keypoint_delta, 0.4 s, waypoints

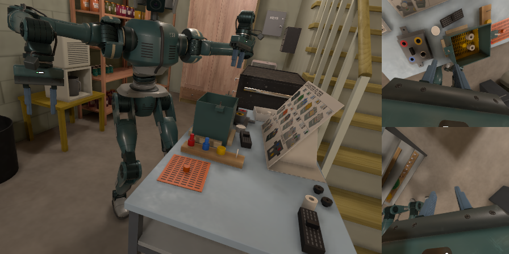R -396 259 605, 0 99 -14, -82 -8 -57, 45. L 232 117 1087, -6 98 -19, -72 -17 -67, 39. Base. Camera 433, 5 39 92, 99 -13 0

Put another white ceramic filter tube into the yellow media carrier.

L500500500 B502487532
